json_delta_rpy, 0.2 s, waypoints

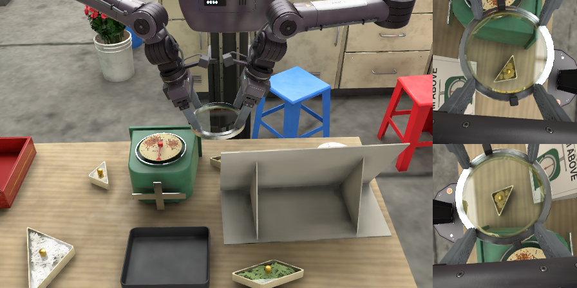R 402 -79 202, -2 35 -93, 100 3 -1, 86. L 398 34 203, 2 -36 -93, -100 -4 -1, 86. Base. Camera 1430 39 921, -78 -5 -62, -4 100 -3

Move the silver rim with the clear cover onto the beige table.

{"right": {"position": {"x": -15.9, "y": 55.8, "z": -1.7}, "rotation": {"roll": 1.1, "pitch": -0.7, "yaw": 0.7}, "grip": 0.77}, "left": {"position": {"x": -16.4, "y": 46.3, "z": -2.6}, "rotation": {"roll": -0.7, "pitch": 0.3, "yaw": 0.0}, "grip": 0.77}, "base": {"forward": 0.1, "left": -0.5, "turn_left": 0.0}}
